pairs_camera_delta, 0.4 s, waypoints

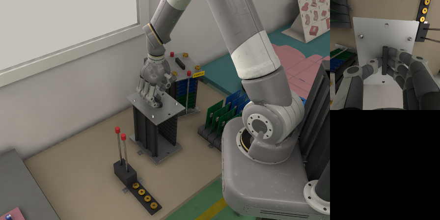R -39 -48 1263, -4 76 65, -76 39 -51, 8, tips 0 -17 176, 30 14 178, 0 15 178, -30 14 178. Base. Camera 1826, 1 -75 -66

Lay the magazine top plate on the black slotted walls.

position x=+0 y=+3 z=+3 rotation rx=-0.6 ry=+0.2 rz=-0.4 grip=-8 thumb thumb_x=+0 thumb_y=+15 thumb_z=-7 index index_x=+0 index_y=-10 index_z=-4 middle middle_x=+0 middle_y=-10 middle_z=-4 ring ring_x=+0 ring_y=-8 ring_z=-3 | base forward=+0 left=+0 turn_left=-0.1
